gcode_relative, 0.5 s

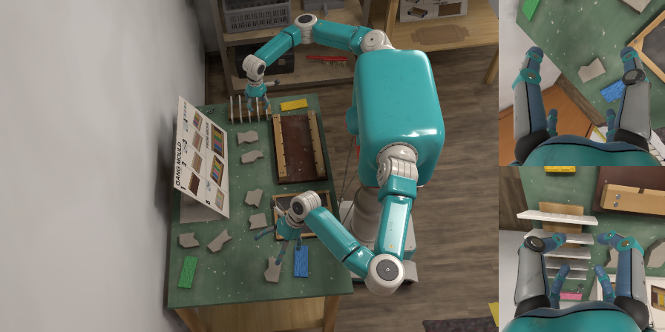R 507 -242 77, 4 2 -100, 54 84 3, 62, tips 0 -38 124, 37 0 123, 0 38 123, -37 0 123. L 396 426 146, 43 18 -89, 4 -98 -18, 126, tips 0 73 123, 73 0 123, 0 -73 123, -73 0 123. Base. Camera 305 1046 1509, 12 -56 -82, -99 -6 -11

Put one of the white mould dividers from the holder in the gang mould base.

T1 G91 G1 X-0.9 Y-1.4 Z0.0 A0.0 B0.0 C0.0 S62.5
T2 G91 G1 X2.3 Y-0.8 Z-0.2
M100 (base) -0.9 -2.9 3.3
